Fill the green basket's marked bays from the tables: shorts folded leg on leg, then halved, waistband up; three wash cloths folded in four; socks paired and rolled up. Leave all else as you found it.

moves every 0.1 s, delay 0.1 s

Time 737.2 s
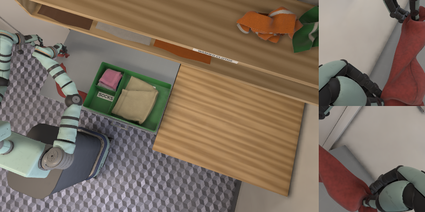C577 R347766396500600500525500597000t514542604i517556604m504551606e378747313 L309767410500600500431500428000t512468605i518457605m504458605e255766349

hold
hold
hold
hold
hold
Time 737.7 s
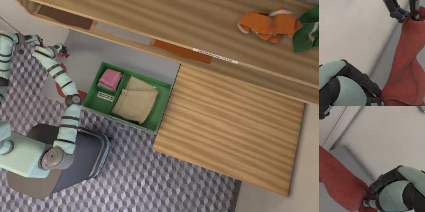C577 R347766396500600500525500597000t514542604i517556604m504551606e378747313 L309767410500600500431500428000t512468605i518457605m504458605e255766349

hold
hold
hold
hold
hold
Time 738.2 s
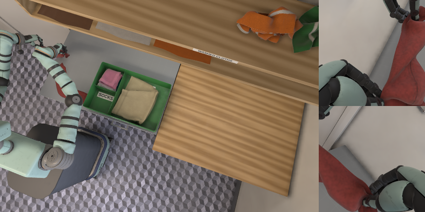C577 R347766396500600500525500597000t514542604i517556604m504551606e378747313 L309767410500600500431500428000t512468605i518457605m504458605e255766349

hold
hold
hold
hold
hold
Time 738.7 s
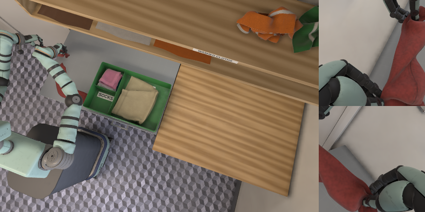C577 R347766396500600500525500597000t514542604i517556604m504551606e378747313 L309767410500600500431500428000t512468605i518457605m504458605e255766349

hold
hold
hold
hold
hold
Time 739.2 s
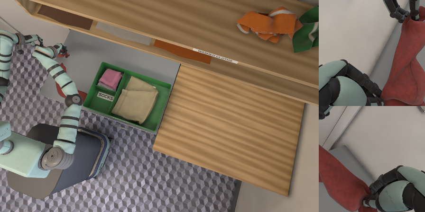C577 R347766396500600500525500597000t514542604i517556604m504551606e378747313 L309767410500600500431500428000t512468605i518457605m504458605e255766349

hold
hold
hold
R500499494 L500499494
R499500490 L499499490
R499501488 L499500489
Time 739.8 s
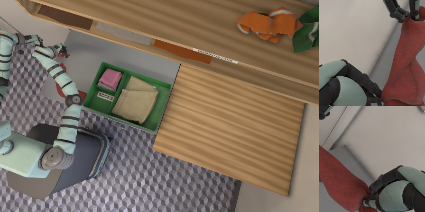C577 R346766395500600500525500597000t514542604i517556604m504551606e379748313 L309767410500600500431500428000t512468605i518457605m504458605e254766349

R499501488 L499501489
R499502488 L499501488
R500502488 L500502488
R500502488e507504498 L500503489
R500503489e509503498 L500502489
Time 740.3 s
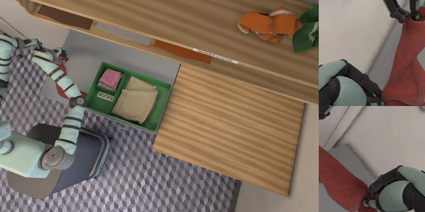C577 R346768390500600500525500597000t514542604i517556604m504551606e382753312 L308768404500600500431500428000t512468605i518457605m504458605e251769347

R501504489e508505498 L501504489
R502505489 L502505489
R502506489 L502505489
R502507488 L502507489
R502507489 L502507489
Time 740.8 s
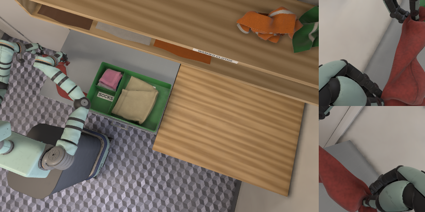C577 R346772384500600500525500597000t514542604i517556604m504551606e387757310 L309772399500600500431500428000t512468605i518457605m504458605e248773345

R503507489 L502506489
R503507489 L503506490
R503506489 L503507490
R503506489 L502506489
R502506489 L502506489
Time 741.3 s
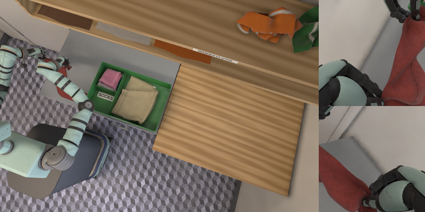C577 R347776379500600500525500597000t514542604i517556604m504551606e390762308 L310776394500600500431500428000t512468605i518457605m504458605e246777343

R502507489 L503506490
R503506490 L503506490
R503506490 L502506490
R503506490 L502506490
R503506490 L503505490
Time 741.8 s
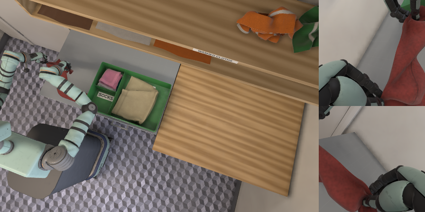C577 R348781374500600500525500597000t514542604i517556604m504551606e393767305 L311781388500600500431500428000t512468605i518457605m504458605e245781341

R503505491 L503505491e503509495
R502505491 L503505491
R502505491 L503505491
R503505492 L502505492
R502504493 L502504493
